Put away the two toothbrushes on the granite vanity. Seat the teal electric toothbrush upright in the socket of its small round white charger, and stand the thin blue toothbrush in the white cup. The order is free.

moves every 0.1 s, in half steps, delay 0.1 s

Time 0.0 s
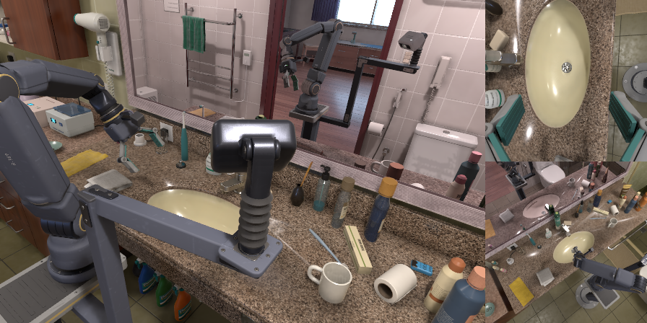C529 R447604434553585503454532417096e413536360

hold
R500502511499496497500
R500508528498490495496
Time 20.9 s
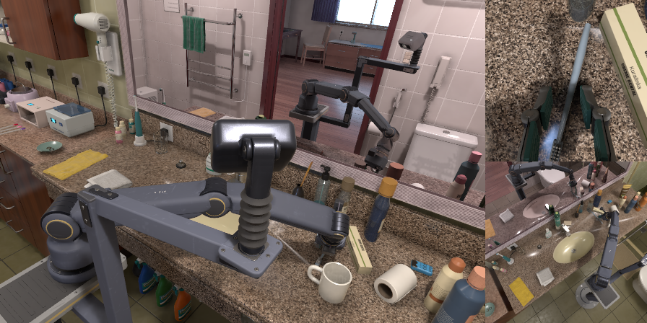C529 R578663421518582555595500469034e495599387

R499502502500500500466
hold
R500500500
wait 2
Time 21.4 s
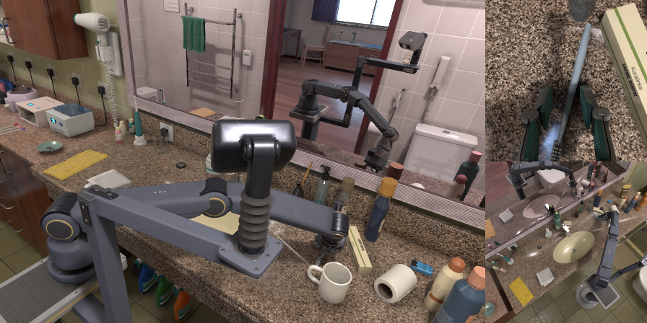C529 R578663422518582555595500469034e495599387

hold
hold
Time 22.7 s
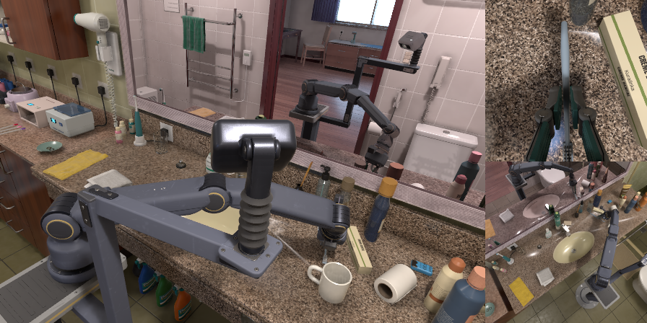C529 R578657421519585549596496471011e494594390

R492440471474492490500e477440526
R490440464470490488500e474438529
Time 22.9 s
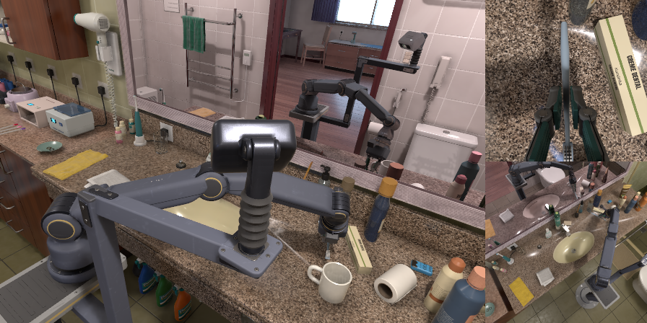C529 R577651418521589541596489474011e492587393

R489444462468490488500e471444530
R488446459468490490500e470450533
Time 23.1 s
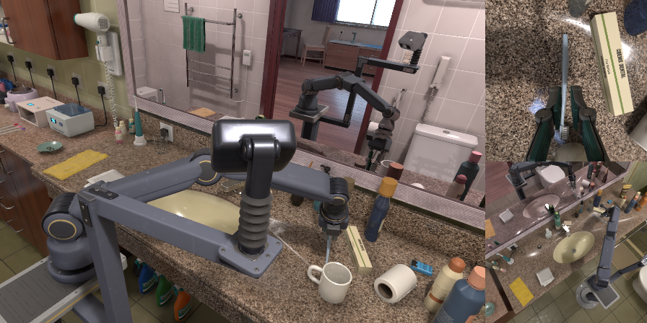C529 R576644414524592532596482480006e488581396

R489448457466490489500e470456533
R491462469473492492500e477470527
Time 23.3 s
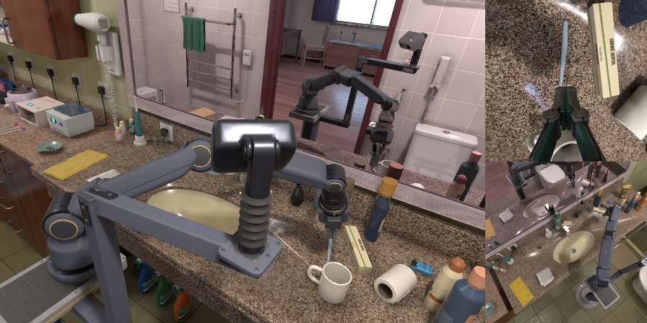C529 R574638409527594521596476486000e485576400

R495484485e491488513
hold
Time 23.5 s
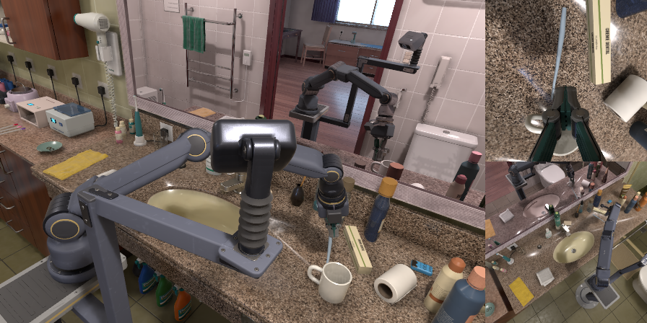C529 R574636407528595516596474489000e484574401

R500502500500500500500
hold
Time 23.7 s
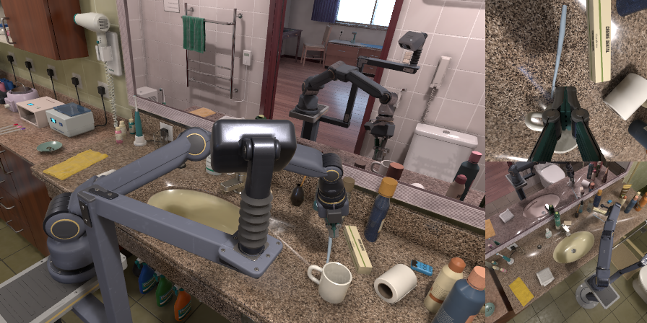C529 R574636407528595516596474489000e484574401

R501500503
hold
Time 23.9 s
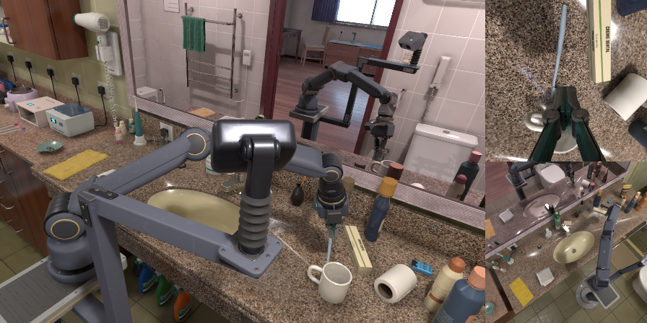C529 R574636407528595516596474489000e484574401

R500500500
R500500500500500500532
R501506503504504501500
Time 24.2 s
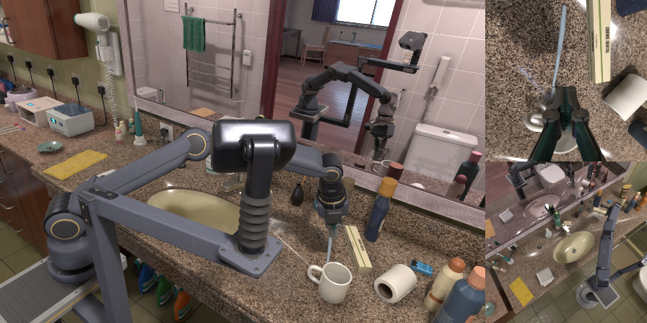C529 R574636407528595516596474489000e484574401

R504516506507508505500
R507526509512512509500
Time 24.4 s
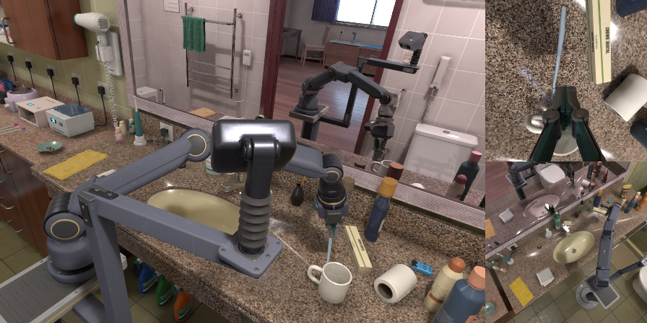C529 R574638408527595517596476485000e485576401

R508532514515516510500
R509538514517520511500
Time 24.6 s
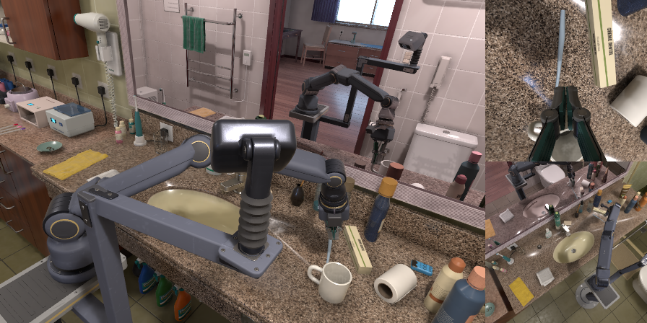C529 R575641409524595521596480478008e487580400

R511542517519522512500
R511546517521522512500
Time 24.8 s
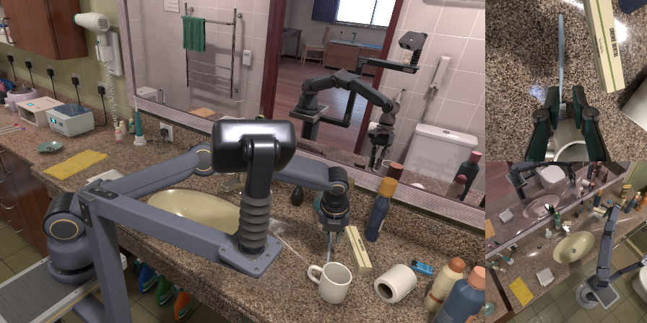C529 R576646411522594526594487469025e490585398

R511552517519520512500
R509554516516518508500
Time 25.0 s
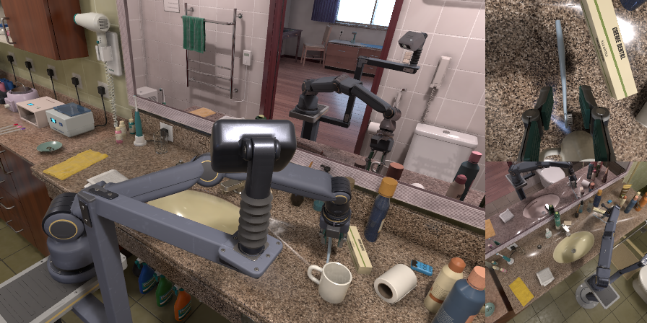C529 R578652413520593532592494461032e492590396

R508552514514514508500
R505542508509508505500
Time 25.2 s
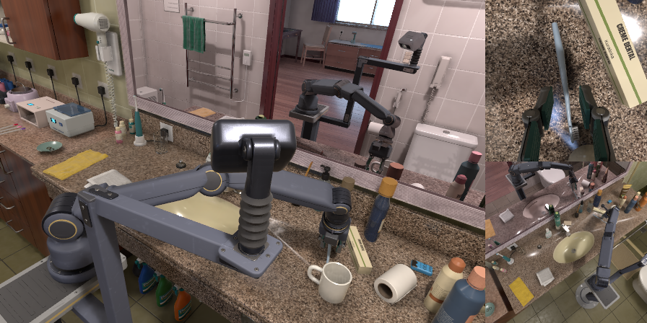C529 R578657414519591536590499456032e493595395

R501532503504504501500
R501522503
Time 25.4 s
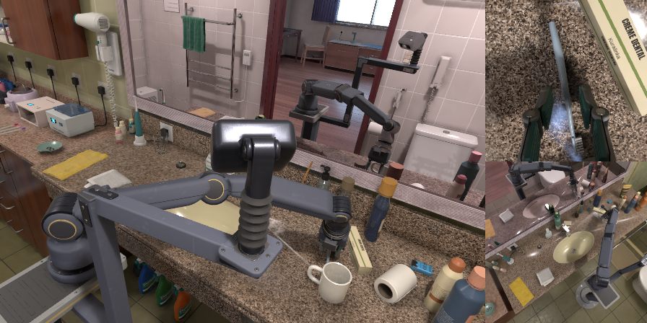C529 R579661415519591537589500454032e494597395

R500516500
R500510500
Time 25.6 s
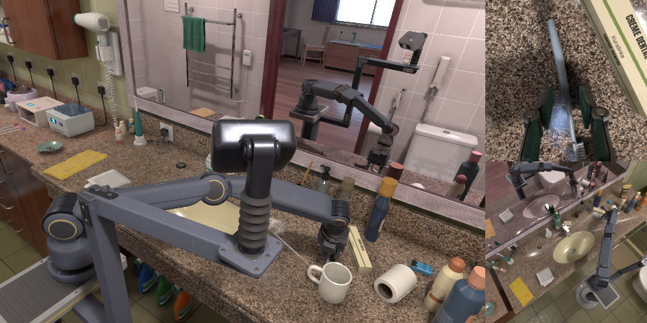C529 R579663415519591537589500454032e494598395

R500504500
hold
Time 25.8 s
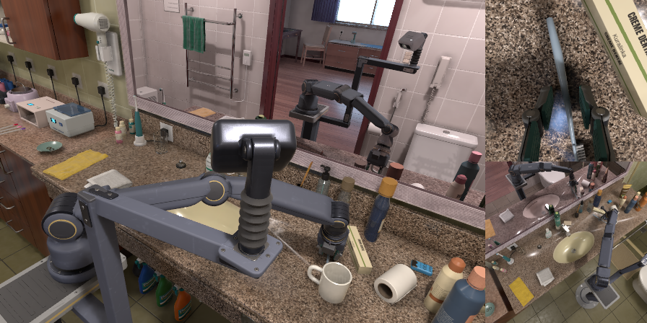C529 R579664415519591537589500454032e494598395

R500500500500500500468
hold
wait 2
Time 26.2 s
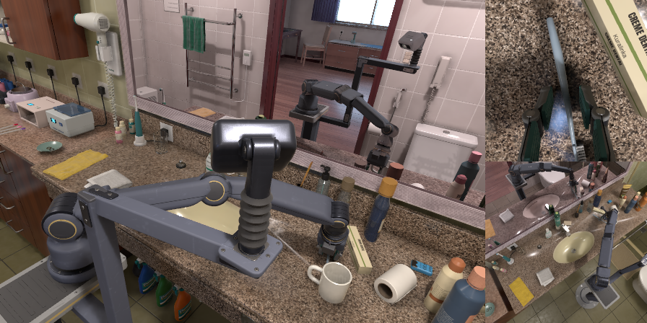C529 R579664415519591537589500454032e494598395

hold
hold
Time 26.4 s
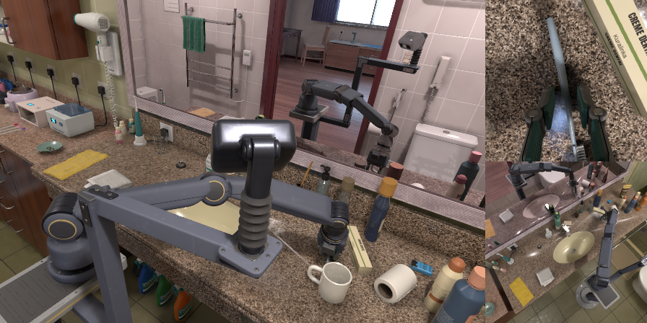C529 R579664415519591537589500454020e494598395

hold
hold
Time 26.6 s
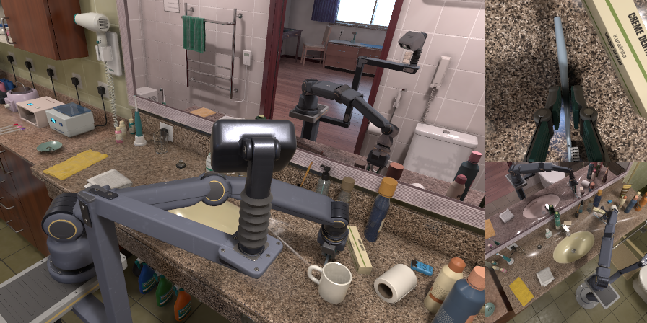C529 R579664415519591537589500454011e494598395

hold
hold
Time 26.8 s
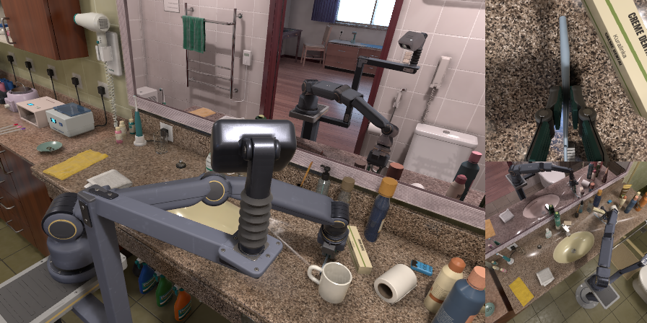C529 R579664415519591537589500454010e494598395

hold
hold
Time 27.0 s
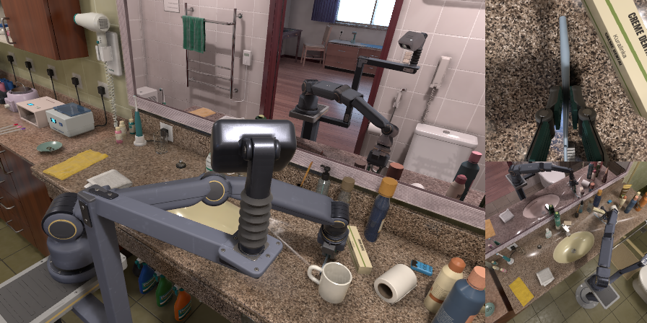C529 R579664415519591537589500454010e494598395

R496484500496498500500
R491466501492494499500
R486446503486490497500
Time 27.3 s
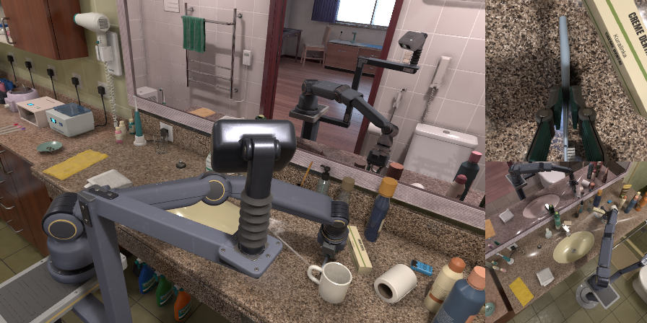C529 R578661415519592535589499455010e493595396

R479434505482486497500
R476424501475484497500
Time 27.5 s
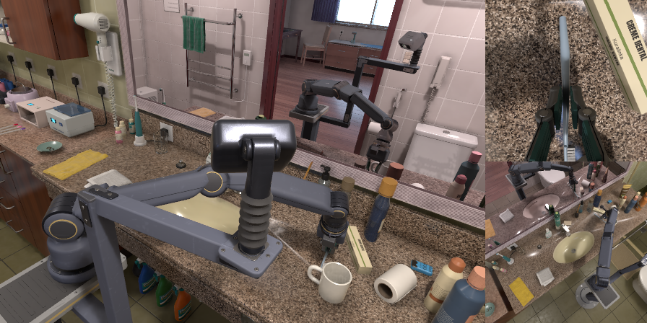C529 R576655415519593531591495459010e491589399

R478424496473482498500
R485432488473480498500
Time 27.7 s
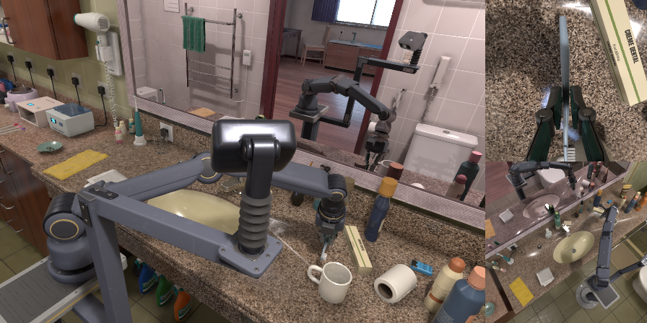C529 R574646415518596523594490466010e488584403

R490444481472480496500
R496454473472480496500
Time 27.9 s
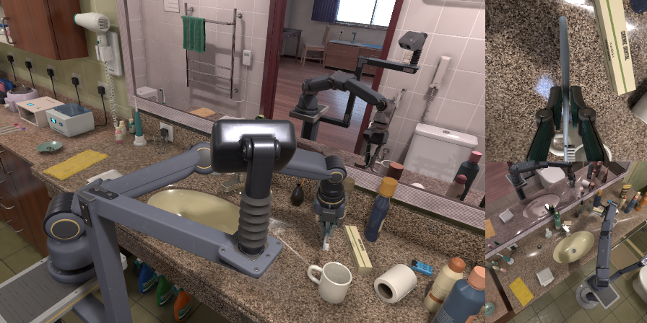C529 R572639414518597514596486475010e487582404

R499456470471480497500
R502462467471480497500e500508511
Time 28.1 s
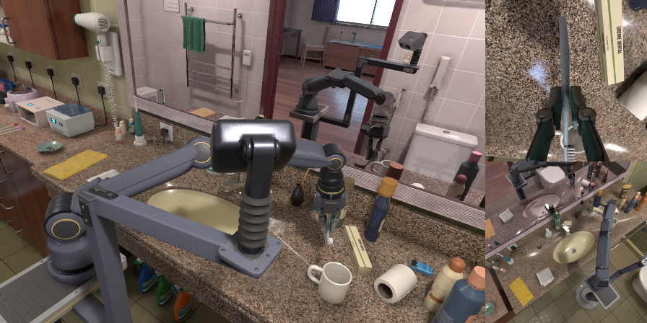C529 R572634411518598505597482484010e487582404

R503464465472478496500e498506516
R505466465472478496500e495500513
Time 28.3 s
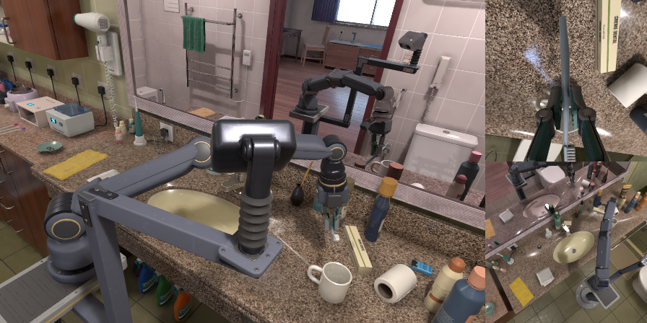C529 R572630407520598495598480494010e486582406

R505470464472480496500e495498513
R504474461472480496500e490496520
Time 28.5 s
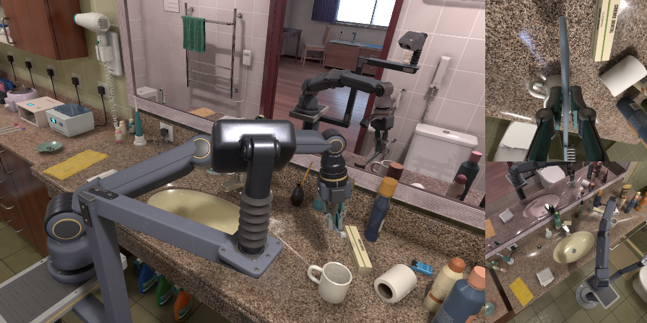C529 R572626403522597486598478504010e486582407

R503480458472480496500e488494525
R504484456470480495500e484494530
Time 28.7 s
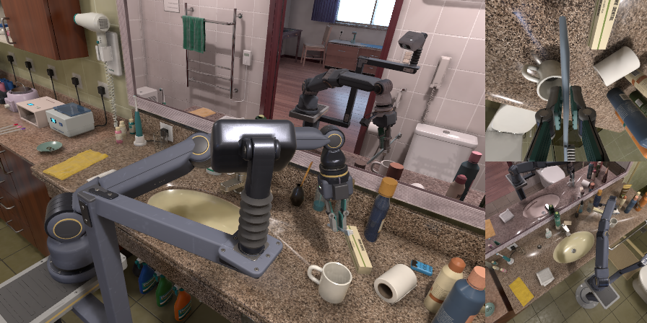C529 R573623398525594478597478514010e484581410

R505488455470480495500e483498534
R505492453472480496500e484502535
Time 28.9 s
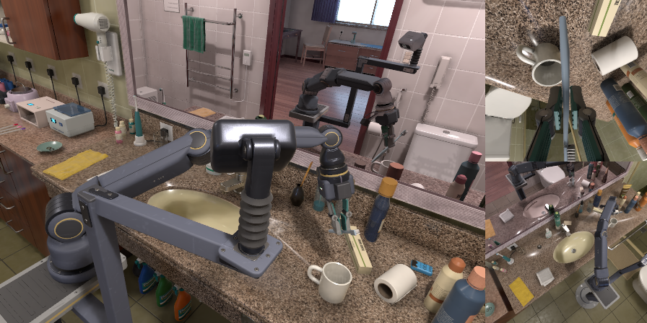C529 R573622393528591469595479524010e483581414

R505496453472480496500
R505496453470480495500
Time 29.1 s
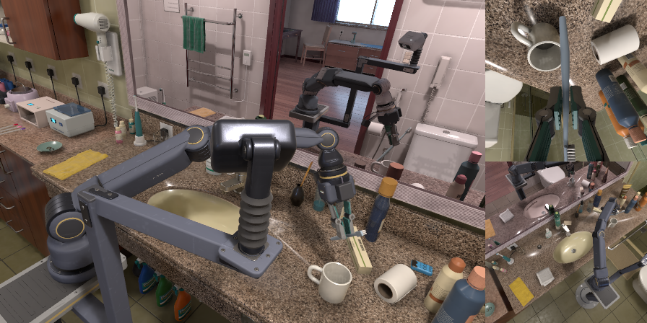C529 R574621388532587462592480534010e481581417

R505496453470480495500e485508533
R505496455474480496500e488512530
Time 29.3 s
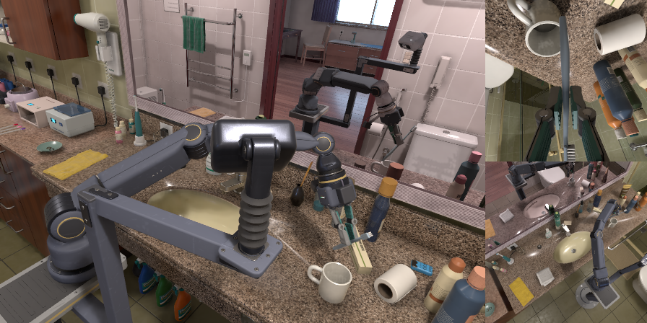C529 R574621383537582455589483543010e479582421

R504496461475484497500e490506522
R503498469480488497500e491502513
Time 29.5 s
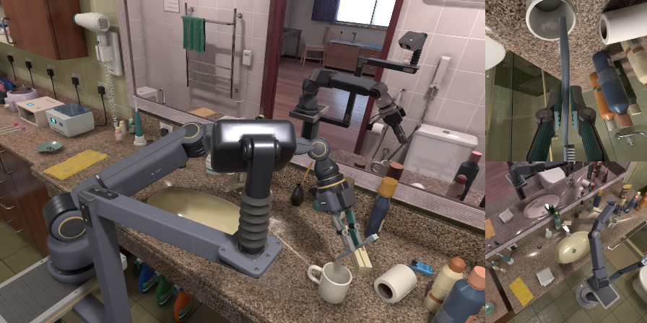C529 R575620378541577451585487551010e478582423

R502498479486490497500e494502510
R501498487492494499500
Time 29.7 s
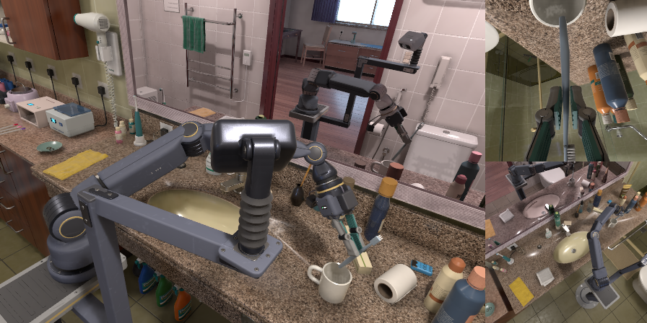C529 R575620375544572447583489555010e477582424

hold
hold
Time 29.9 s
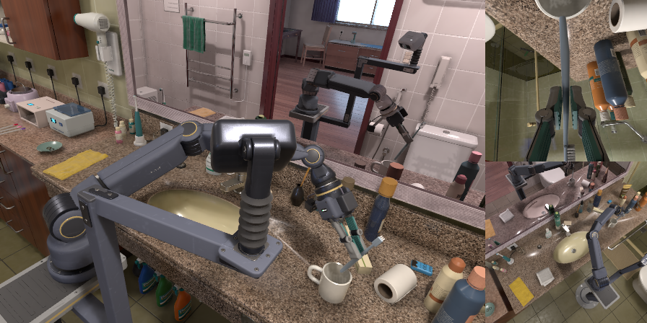C529 R575620374546571446582491557010e477583425

R499512502
R498526506
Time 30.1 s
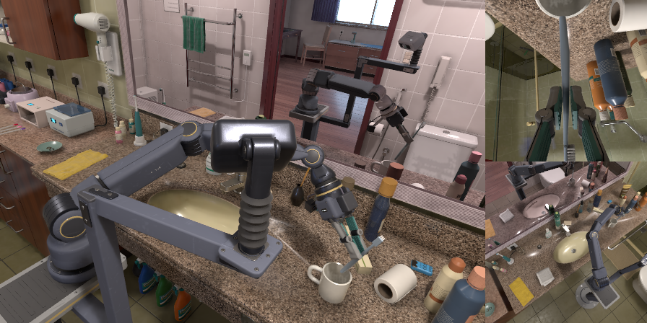C529 R575620374546571446582491557010e477583425

R497536507
R496542509
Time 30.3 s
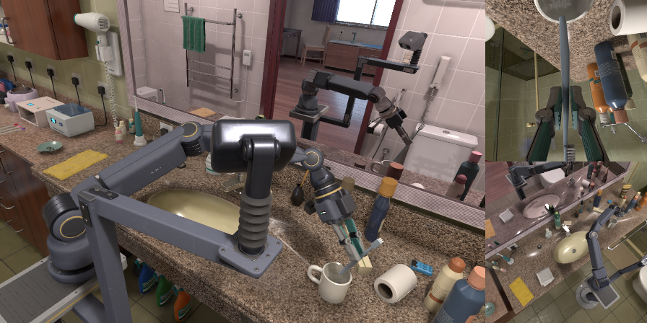C529 R575624375545571446582491557010e477584426

R496550511
R498552512
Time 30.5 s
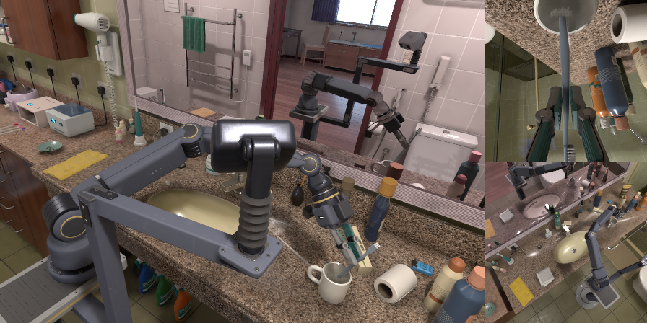C529 R574629376545571446582491557010e477587428

R496550509
R497542507
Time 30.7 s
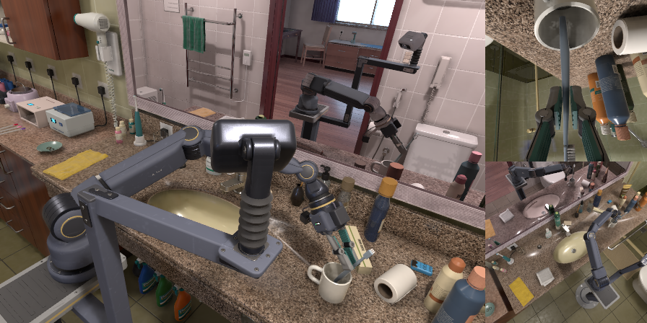C529 R574634377545571446582491557010e477589430

R498530506
R498520506
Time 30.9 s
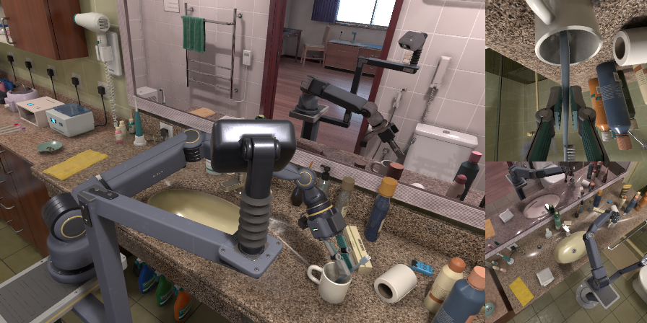C529 R574639377545571446582491557010e477591430

R499514504502500501500
R499510502
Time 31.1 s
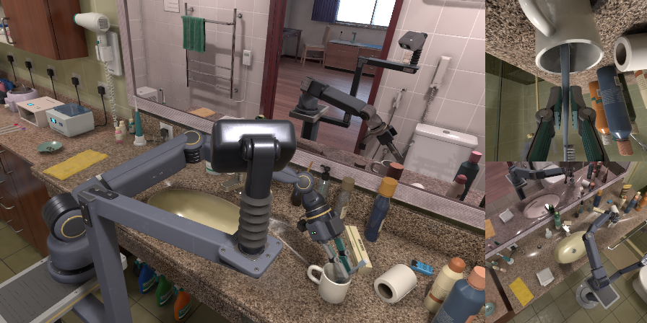C529 R574641378545571446582490557010e477592431

R500506500
hold
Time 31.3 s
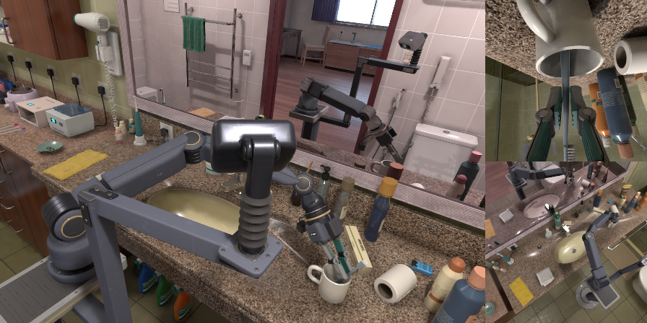C529 R574641378545572447582490557010e477592431

hold
R499500502500500500540
R499500502500500500540
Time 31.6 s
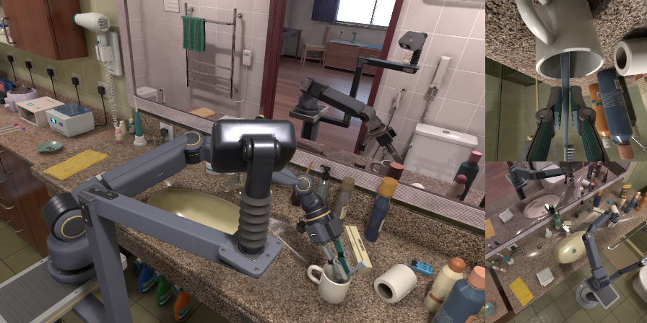C529 R574642378545572447582490557010e477592431

R500500500500500500540
R501500498500500500540
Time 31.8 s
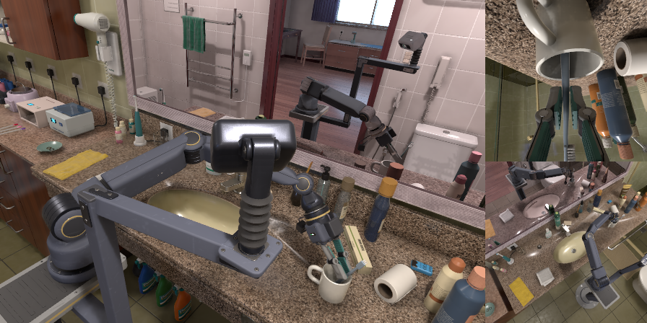C529 R574642378545572447582490557010e477592431

R500500500500500500540
R500500500500500500540
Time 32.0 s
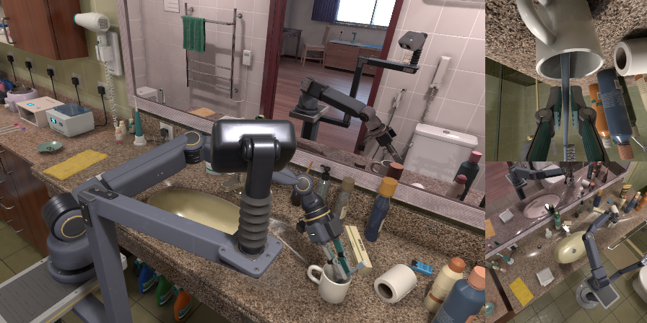C529 R574642378545572447582490557016e477592431

R500500500500500500537
hold
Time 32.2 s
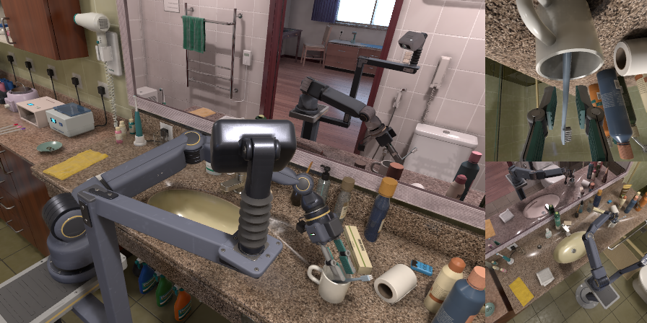C529 R574642378545572447582490557032e477592431

hold
hold
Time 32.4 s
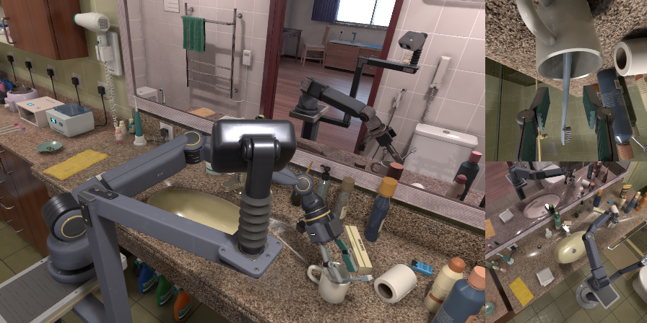C529 R574642378545572447582490557050e477592431

hold
hold
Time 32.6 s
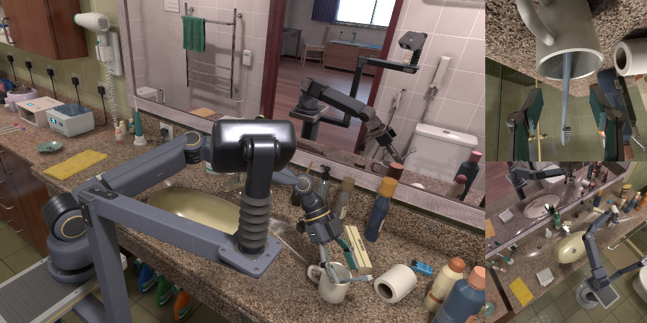C529 R574642378545572447582490557057e477592431

R492490510500500500507
R477474526
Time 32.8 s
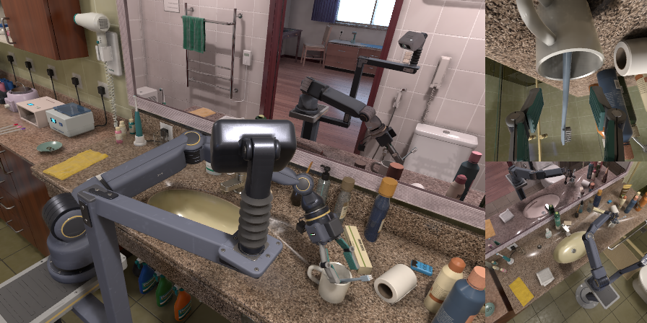C529 R573641379545572447582490557057e476591431

R466460538500500500516
R461450545
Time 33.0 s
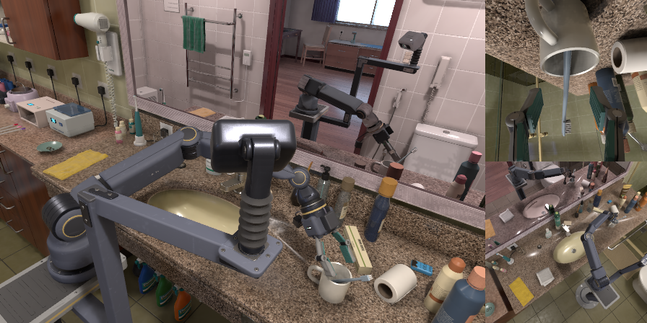C529 R569636383546571447582490557062e472588435

R459450544500500500518
R463454541
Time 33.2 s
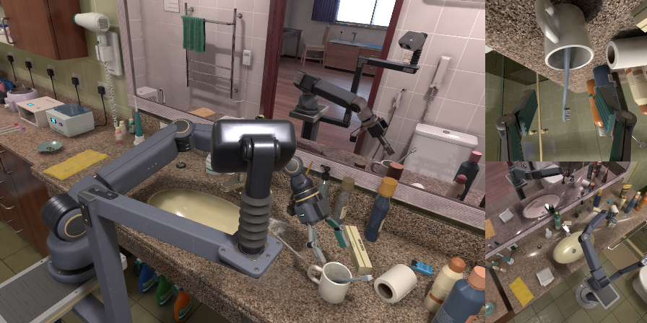C529 R565631388546571447582490557078e467585438

R473468530
R489486513
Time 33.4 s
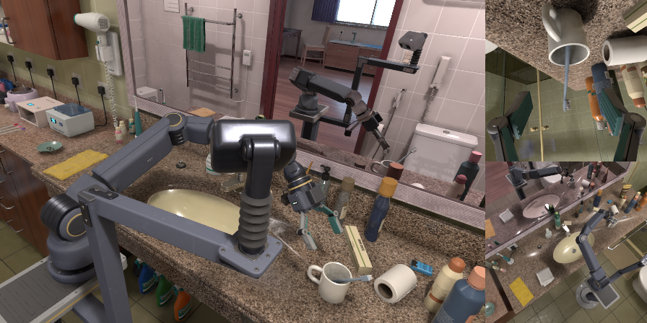C529 R562627392546571447582490557080e463583440

R497498503
hold
